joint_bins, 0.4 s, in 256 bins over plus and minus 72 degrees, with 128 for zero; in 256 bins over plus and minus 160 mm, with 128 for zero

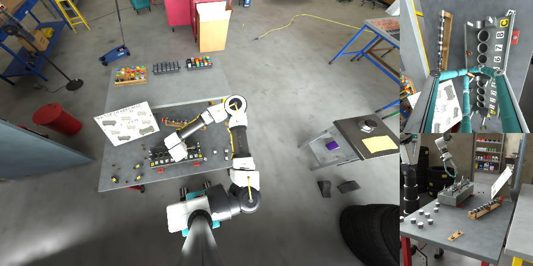R joints 109 14 -109 122 -110 80 146, 434 27 231, 50 -3 -87, -70 57 -42, 6, tips 0 -3 198, 11 6 199, -12 6 199. Torso joints 433. Base. Camera 45 -21 1139, 45 -10 -89, -23 -97 0

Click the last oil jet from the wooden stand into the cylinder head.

124 93 124 112 122 133 116 0 128 128 128 128 128 128 128 128 128 128 128 128 128
